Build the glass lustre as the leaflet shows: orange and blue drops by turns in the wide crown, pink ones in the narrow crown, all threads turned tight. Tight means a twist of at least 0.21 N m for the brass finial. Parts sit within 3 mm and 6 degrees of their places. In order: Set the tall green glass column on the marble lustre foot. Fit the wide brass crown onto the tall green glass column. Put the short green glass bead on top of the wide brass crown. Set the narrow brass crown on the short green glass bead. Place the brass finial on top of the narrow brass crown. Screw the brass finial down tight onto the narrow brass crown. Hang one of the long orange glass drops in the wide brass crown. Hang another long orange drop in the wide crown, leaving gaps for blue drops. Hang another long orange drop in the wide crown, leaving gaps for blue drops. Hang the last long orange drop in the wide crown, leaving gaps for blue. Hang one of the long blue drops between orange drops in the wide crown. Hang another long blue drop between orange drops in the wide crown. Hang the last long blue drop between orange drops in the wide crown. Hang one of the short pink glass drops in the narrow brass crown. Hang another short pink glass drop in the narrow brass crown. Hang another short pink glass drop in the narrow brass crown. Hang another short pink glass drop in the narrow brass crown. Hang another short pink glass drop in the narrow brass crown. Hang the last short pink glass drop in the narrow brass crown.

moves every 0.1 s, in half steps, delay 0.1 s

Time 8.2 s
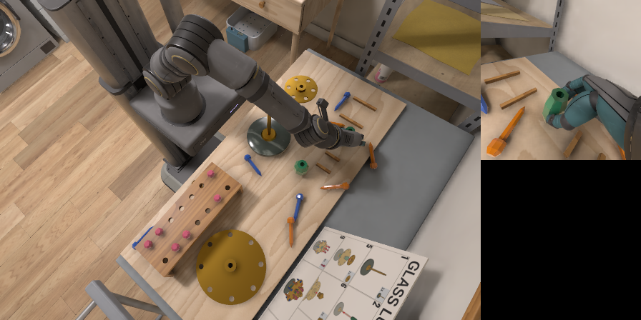C567 R564686342515588544595500468029t513518604i520560605m505560605e473599349

R501480498
R496458499
R482422503498496499500
R462392507496492501500
R438370512494480500500
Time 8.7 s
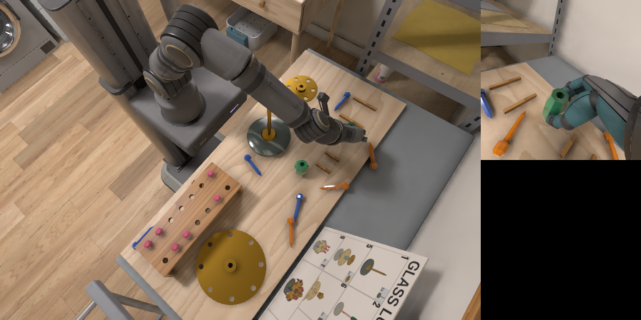C567 R563677342515589544595499469029t513518604i520560605m505560605e470596352

R416362514494470500500
R397362514494460500500
R385368514496456501500
R372382514501448503500
R364398512505442504500
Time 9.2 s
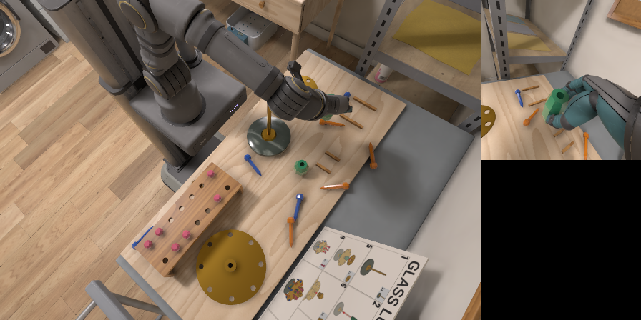C567 R542647346504591542600498494029t513518604i520560605m505560605e453585365

R359418508507444504500
R362436507509452505500
R382458507507468504500
R413476504
R451490502504494501500
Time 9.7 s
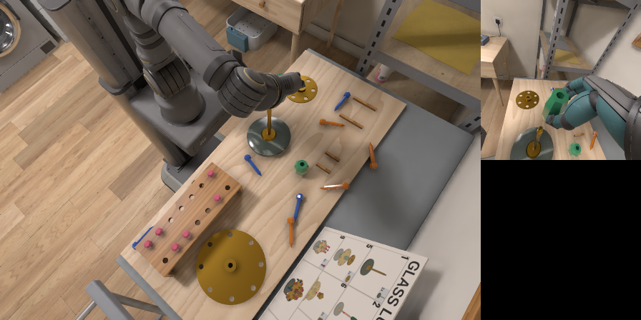C567 R512632348487589544596500528029t513518604i520560605m505560605e442583374

hold
R496500499502498501500
hold
hold
hold
hold
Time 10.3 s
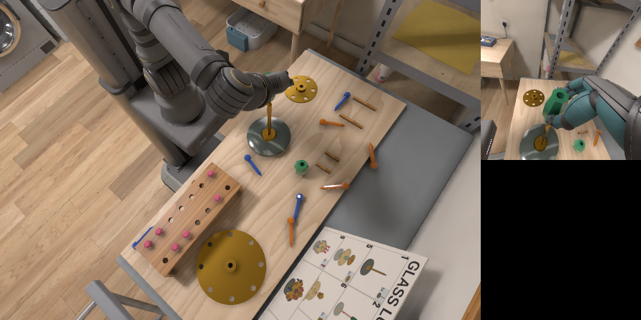C567 R508632349486588545595500530029t513518604i520560605m505560605e440583376

R501506496498500499500
R503516497
R503522497498500499500
R503520497
R501512498
hold
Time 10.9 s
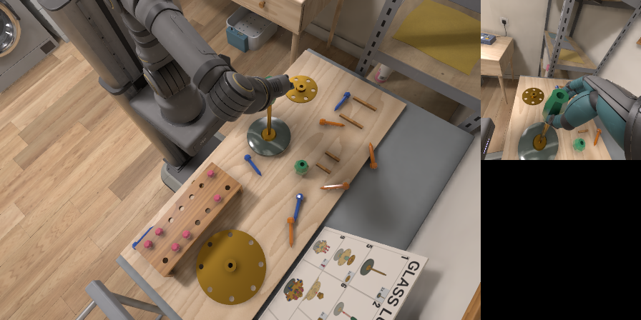C567 R508635348486589544595500530029t513518604i520560605m505560605e440583376

hold
hold
R501520498
R501544498
R501568498
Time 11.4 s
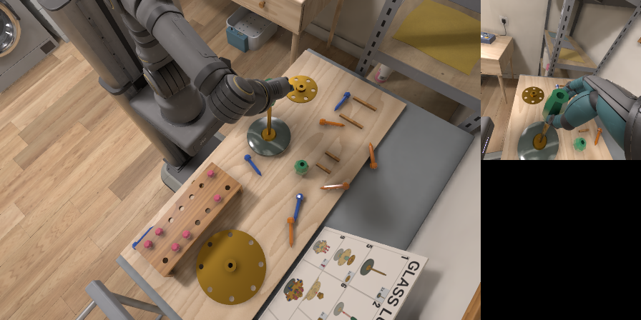C567 R508638348486589544595500530029t513518604i520560605m505560605e440583376

R501578498
R501584498
R499586497
R499588497
R499586497
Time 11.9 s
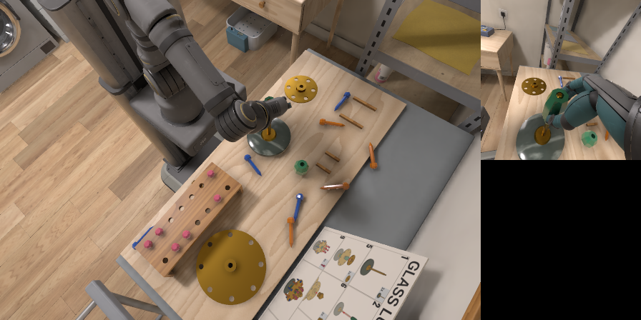C567 R508656348486589544595500530029t513518604i520560605m505560605e444583371

R500586500
R500582500
R501568498
R501550498
R501534498
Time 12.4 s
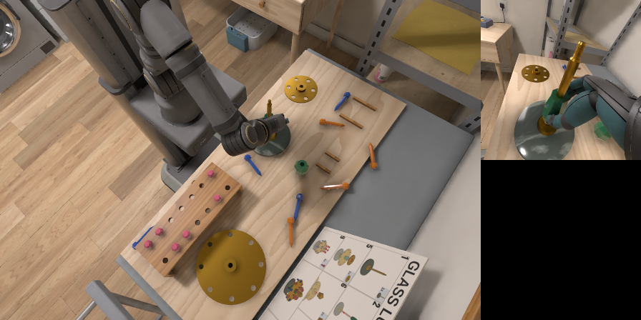C567 R508674348486589544595500530029t513518604i520560605m505560605e450585364

R500522500
R499512497
hold
hold
R500498500
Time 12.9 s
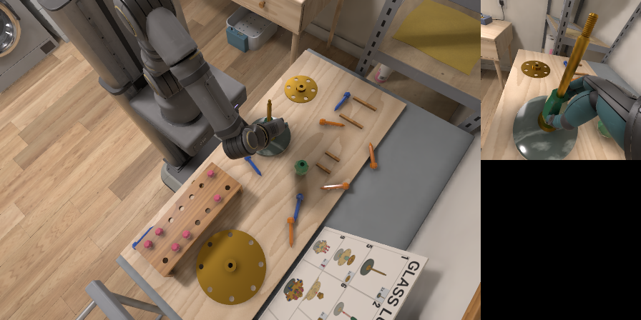C567 R508678348486589544595500530029t513518604i520560605m505560605e452586361

hold
hold
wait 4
Rt501508498i500496499m500496499
R500498500500498500500t499500500i500499500m500499500
Rt500499500i500501500m500501500
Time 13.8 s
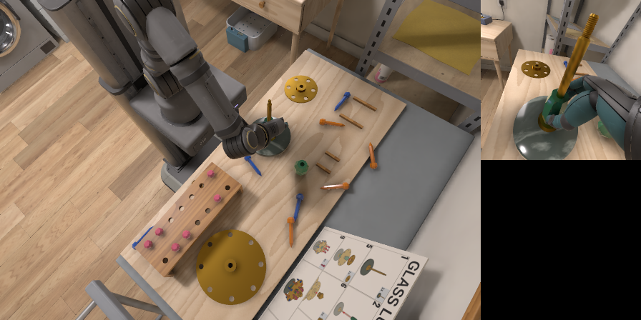C567 R508678348486589544595500530030t513517604i520560605m505560605e452586361

R500498500500500500500t500499500i500502500m500502500
Rt501499500i500503500m500503500
R501496496t500498500i500503500m500503500
R503484490t500493500i500507500m500507500
R506466481t500498500i500502500m500502500
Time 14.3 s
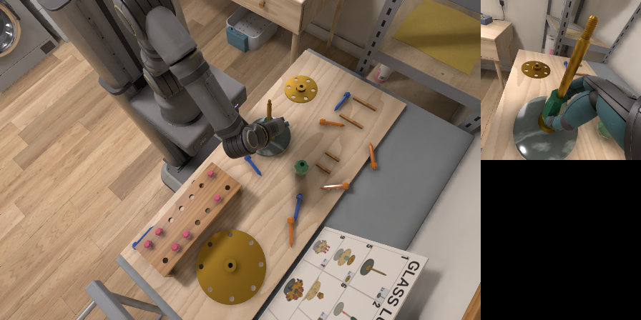C567 R509678348486589544595500530037t512514605i520564605m505564605e452586361

R506448466t500498500i500501500m500502500
R505440451
R488458423500502500500
R471480397498506499500
R453500368488514498500
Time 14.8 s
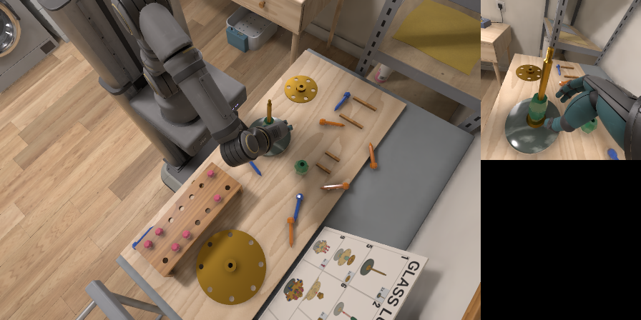C567 R508668338487589544596500530042t512511605i520566605m505567605e451586361

R443504352478522495500
R437504346468528494500
R435506346464532495500
R435512346461536498500
R439520345460540500500
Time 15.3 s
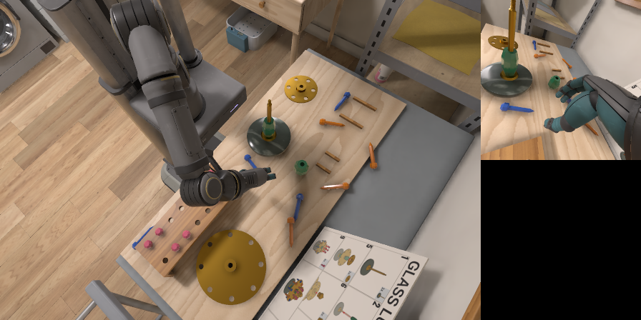C567 R496669304497596527599501511042t512511605i520566605m505567605e451589352

R444528344460544502500
R448538345461544503500
R453546349472536502500
R457552357483526501500
R467548383
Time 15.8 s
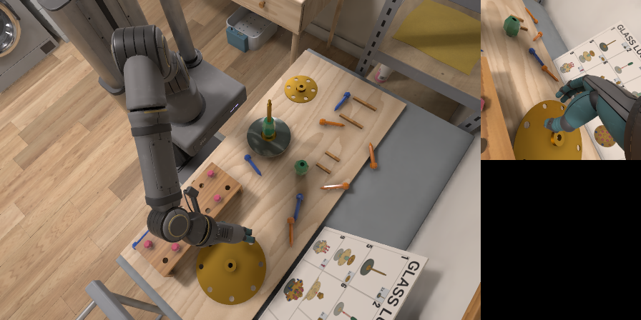C567 R483677269500600502598501480042t512511605i520566605m505567605e450594342

R478540416
R491524455498502499500
hold
hold
hold
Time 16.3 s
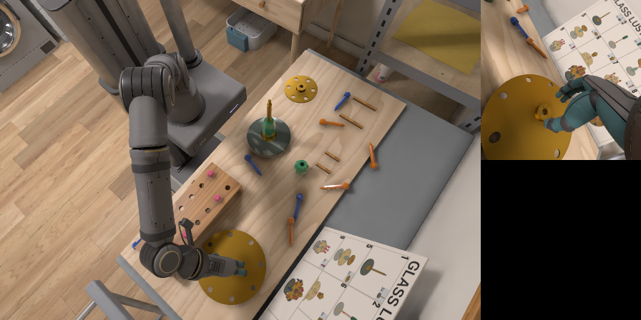C567 R479683255500600501597500476042t512511605i520566605m505567605e450604329

hold
hold
R500516500
R500532500
R502544501
R502542501t501504500i500497500m500497500
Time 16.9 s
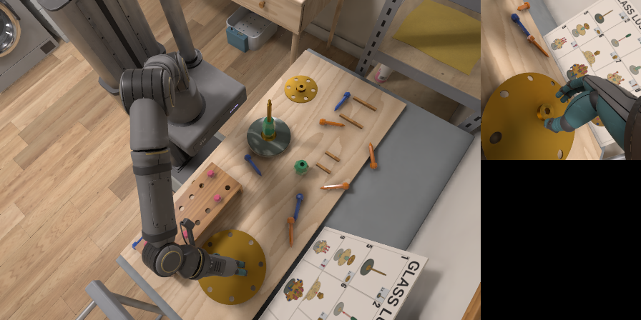C567 R479687255500600500597500476042t512511605i520566605m505567605e450605328

R502534501t500506500i500495500m500495500
R500524500i500495500m500495500
R500514500t500505500i500495500m500495500
R500506500t500505500i500495500m500495500
Ri500495500m500495500
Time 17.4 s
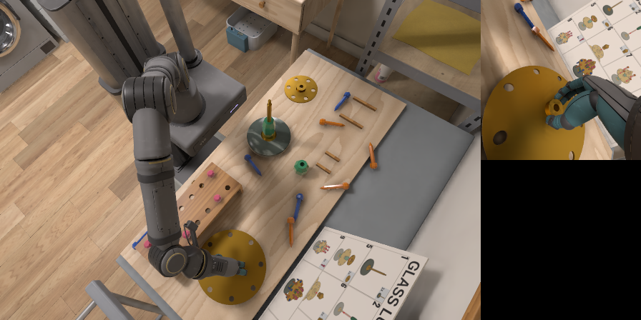C567 R480693255500600500597500476030t513518605i520560605m505560605e450607326

Rt500505500i500494500m500495500
Rt501505499i500497499m500497499
Rt502516496i499493498m500493497
Rt503526491i498488496m499488495
R500500500t503528489i498487495m499487494
Rt503528489i498485495m499485494
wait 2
R501492498498502499500i497486496
R501484498
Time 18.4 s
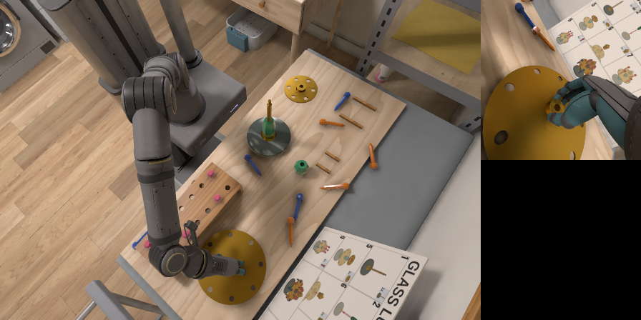C567 R480693255500600500597500476022t513522604i521556605m504557605e450607326

R501472498
R503460499500500500500
R513448504
R526436510
R542426521500498500500
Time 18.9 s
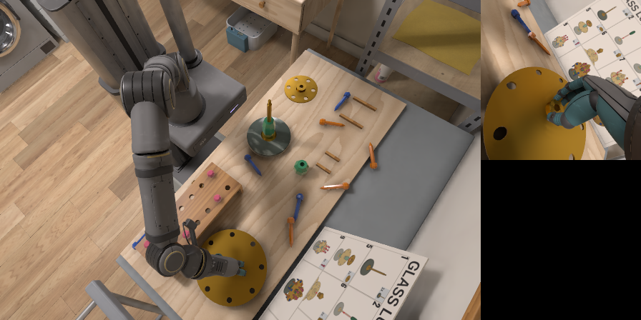C567 R481687255500600500597500476022t513522604i520556605m504557605e450605328

R548422534498494499500
R550420549498488499500
R546420560499484497500t501527489
R539422569501478498500
R533424575501474498500
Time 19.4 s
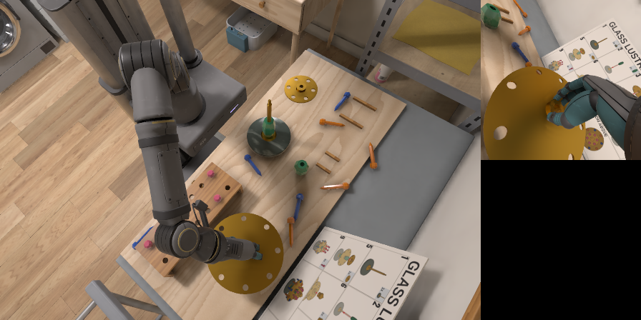C567 R491671265501600499599499483022t513522604i520556605m504557606e452597337

R525428581500470500500
R520428584498470499500
R515430586500470500500
R513432586501470498500
R512434588501468498500
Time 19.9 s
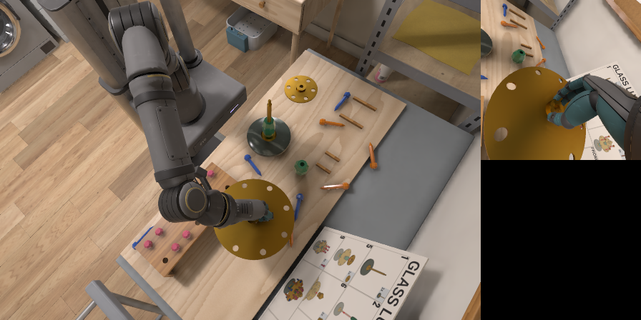C567 R497656283501600498600499505022t513522604i520556605m504557606e450589350

R510436589500470500500
R509438591500470500500
R511440593502470501500
R511444593502470501500
R512448596502470501500
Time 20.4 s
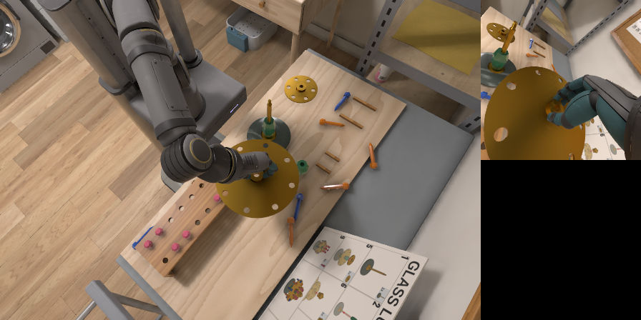C567 R499643303502600499596499529022t513522604i520556605m504557606e445585364

R513454598502470501500
R515460601501470503500
R517468602501472503500
R518476602501476503500
R521486601502482501500t501527490
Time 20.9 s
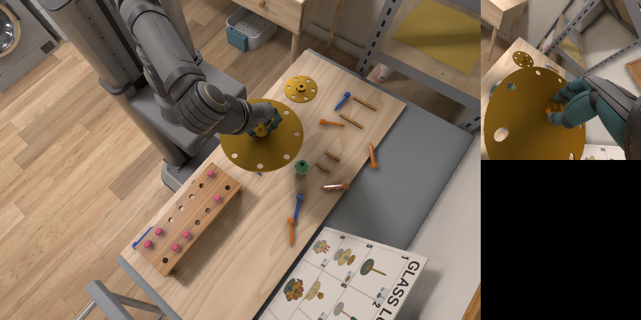C567 R502635326501600499587500550022t513522604i520556605m504557606e440583375

R524496598502486501500
R521506586500492500500
R520512571
R513514552
R510512535
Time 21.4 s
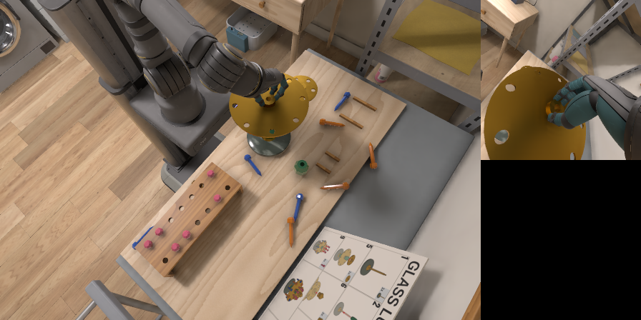C567 R507637346500600499583500556022t512522604i520556605m504557606e434584385

R505506516
R503500505
hold
hold
R496500499504496499500
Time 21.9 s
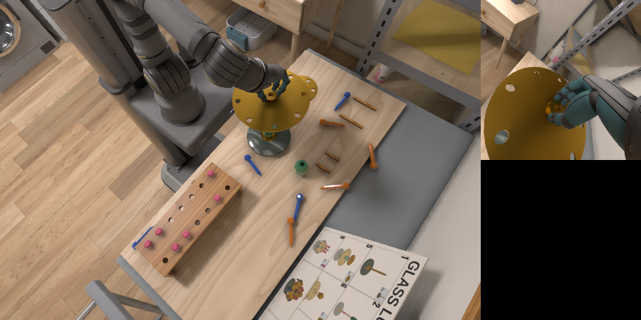C567 R508639350500600500583500556022t512522604i520556605m504557606e433584386

R494506498506494500500
R494514498
R496514499
R498508499
hold
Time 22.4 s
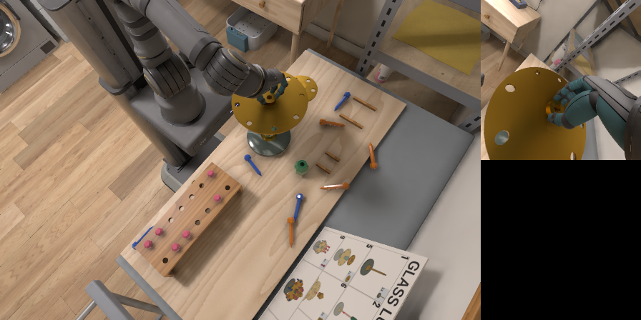C567 R508642350500600502581499558022t511522604i520556605m504557606e433584385

R501496498
hold
hold
R500508500
R500524500m501484493
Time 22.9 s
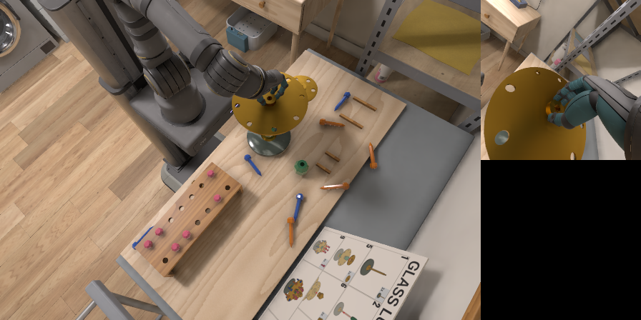C567 R508643350500600502581499558022t511522604i520556605m504557606e434584385

R498540499
R499546497
R499548497
R501548498
R501544498t504528489m499485493
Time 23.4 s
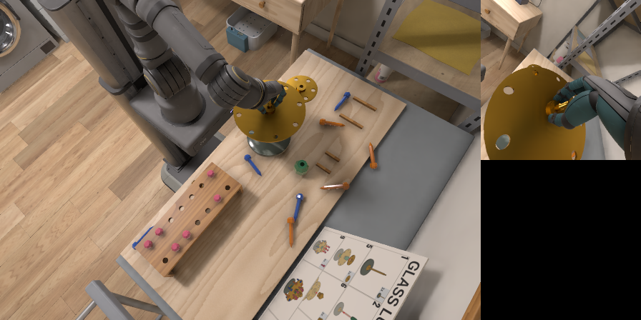C567 R508653350500600502581499558022t511521604i520555605m506557606e435584383

R500540500
R498530499
R498520499
hold
Rt505528489
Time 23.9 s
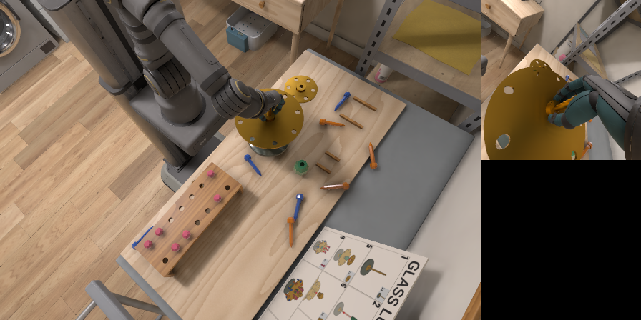C567 R508662350500600502581499558022t511521604i520555605m506557606e437583380

R501494498
hold
hold
R499494497500504500500
R499494497500506500500
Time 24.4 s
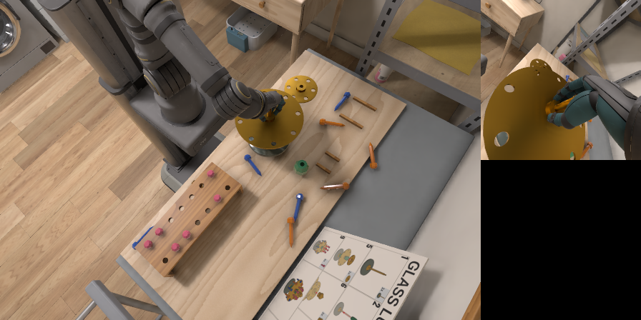C567 R508663350500600502581499558022t512521604i520555605m506557605e437583380

R498494499500506500500
hold
Rt505528489
hold
hold
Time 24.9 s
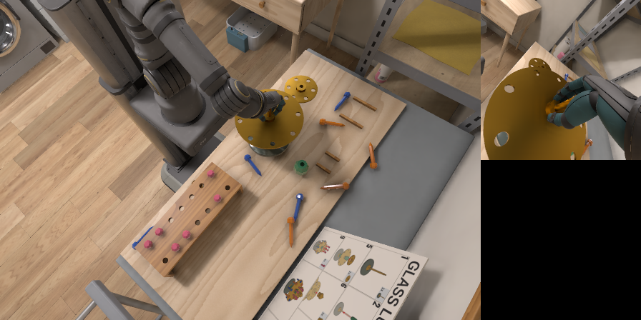C567 R508663350500600502583499556022t512521604i520555605m506557605e437583381

R499498497t502515496i499493498m499492497
Rt499500500i500499500m500500501
Rt499499500i500501500m500501500
Rt499498500i500502500m500502500
Rt500492500i500508500m500508499
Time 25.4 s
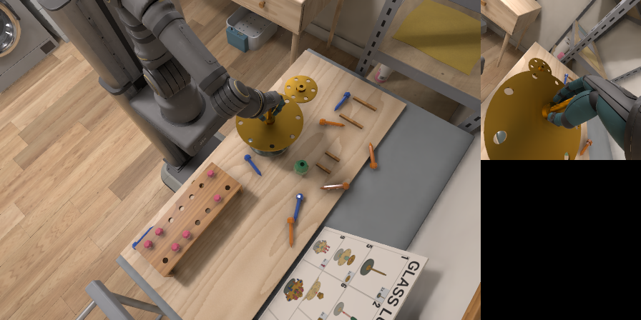C567 R508662350500600502583499556022t512521604i520555605m506557606e437583381

R500496500t501491500i500510500m500509500
R500484500m499506500
R500468500t501500500i500502500m499500500
R501450498t500496500i500504500m500503500
R504440495t500492500i500509500m500508500
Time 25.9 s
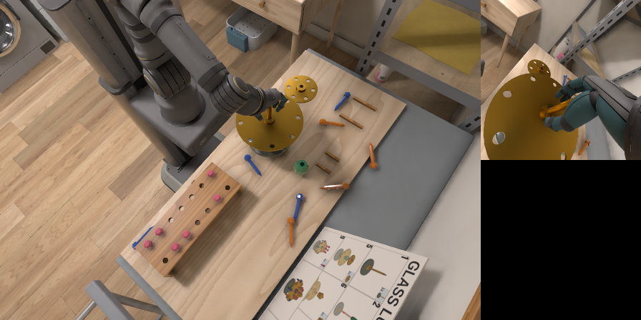C567 R508659350500600502583499556039t513514605i520565605m505565605e436584382

R516454484
R532480470
R557508444500498500500
R574528423498494499500m500501500
R580548404498488499500t500499500
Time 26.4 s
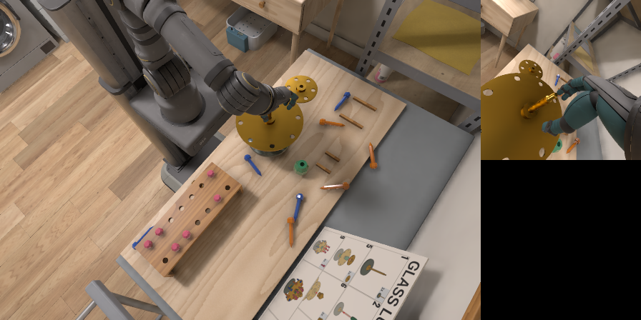C567 R514653343500600502583499556055t513506605i521574605m505573605e439583378

R574566397498486499500
R561584406498484499500
R547596424496484499500
R530588451
R517570472
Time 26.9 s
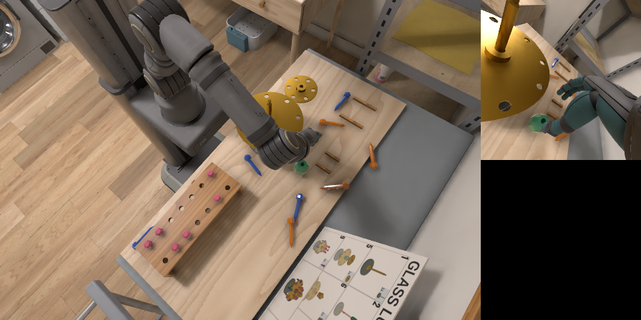C567 R529670324499600501575500566056t513505605i520574605m505573605e458590355

R508538488
R502516494
R501504498500500500500
R498500499
hold
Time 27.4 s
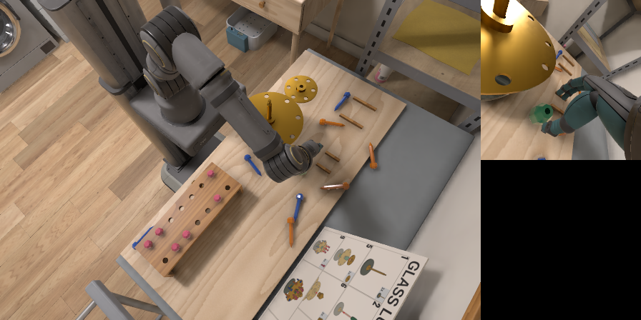C567 R530677321500600500575500566056t513505605i520574605m505573605e463593349

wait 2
R500520500
R500540500
R500556500
R501558498t500503500i499497500m500497500
R501548498t500508500i499492500m500491500
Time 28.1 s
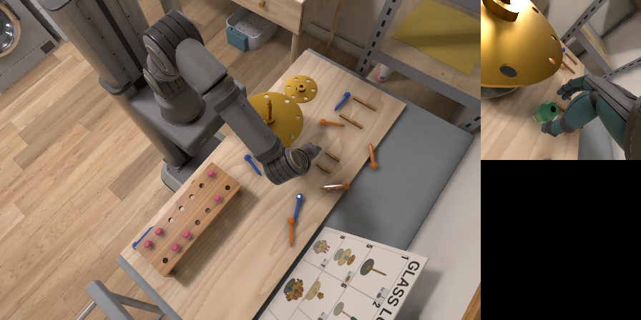C567 R530682321500600500575500566056t513505605i520574605m505573605e464595347

R500534500t500512500i500488500m500488500
R500518500t500511500i500489500m500489500
Rt500503500i500495500m500494500
Ri500499500m500498499
R499502497t501508498i500497499m500496498
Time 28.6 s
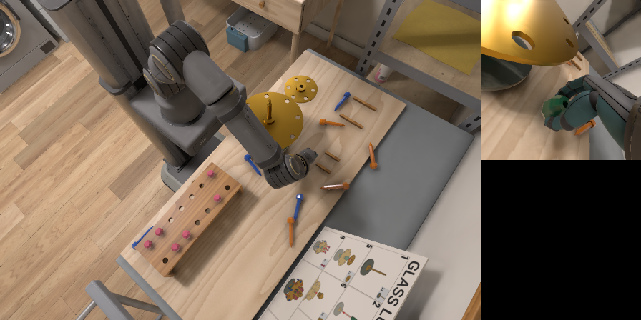C567 R530689322500600500575500566037t513513605i520562606m505562606e466597345

Rt501515497i499494499m500494498
Rt501517497i499493499m500493498
Rt501517497i499492499m500491498
Rt501514498i499493499m500492498
Rt500511498i499494499m500493499
R500498500t500512498
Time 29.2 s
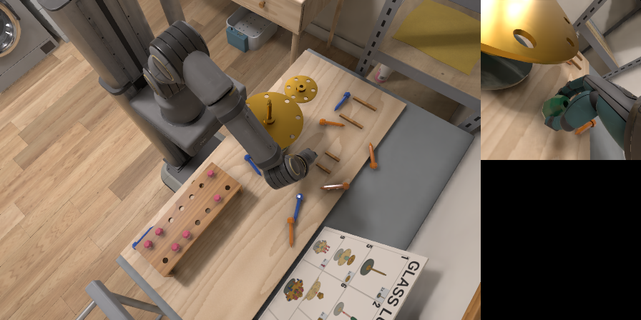C567 R530690321500600500575500566034t513514604i520561605m506562605e466597345

R500484500
R500464500i500495499
R497432497499498497500
R491402495497498497500t501512498
R482374497493496496500t501514498i499494499
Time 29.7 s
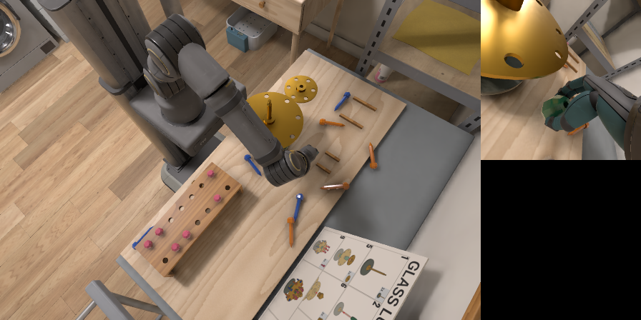C567 R530682321500600500574500567035t512514604i521561605m506562606e464596347

R474356502491494495500t501516497m499492497
R466352521493490496500t501517497i499492499m499491497
R460356542497490497500i499492498
R451374571500490500500
R444392592505490504500
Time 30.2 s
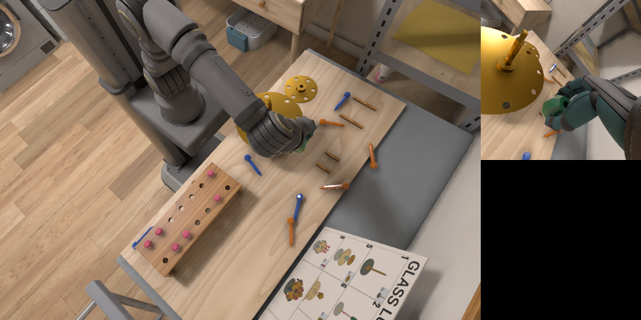C567 R523651325504600495571501571034t512515604i520561605m505561605e453587360

R438418604508492507500
R435440601510494507500
R443466583
R456484560
R475496532
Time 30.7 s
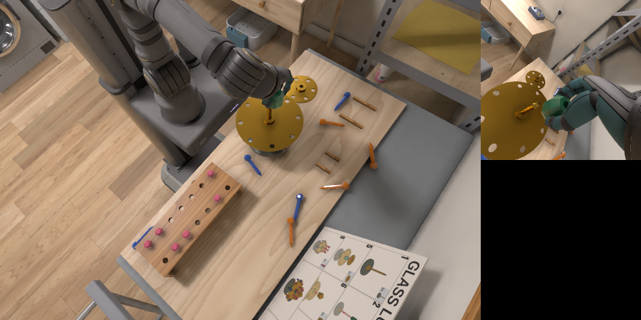C567 R510636346501600499568500574034t512514604i520561605m505561605e439583378

hold
hold
hold
R503508499
R503516499
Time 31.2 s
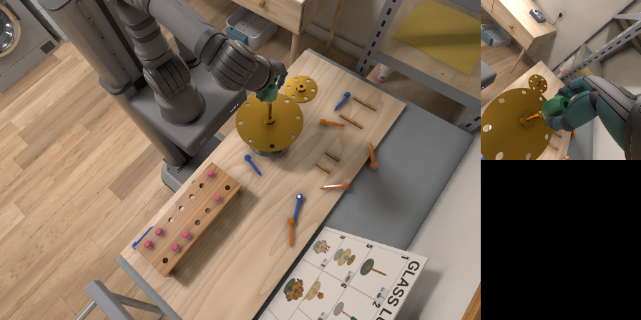C567 R508636349500600500567500574034t512514604i520561605m505561605e436584382

R503522499
R501520498498500499500
R501512498
hold
hold
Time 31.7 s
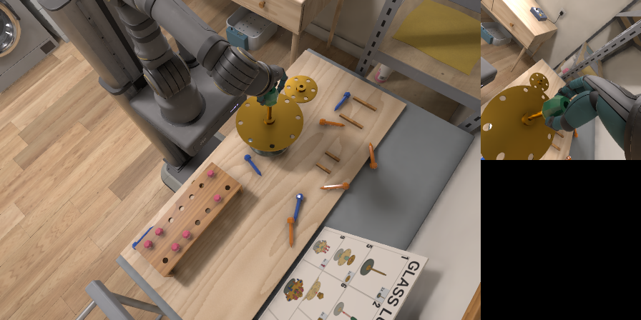C567 R508640349501600499567500574034t512514604i520561605m505561605e436584382

R501500498
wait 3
R501518498
R501540498
R501564498
R500572500
R500568500
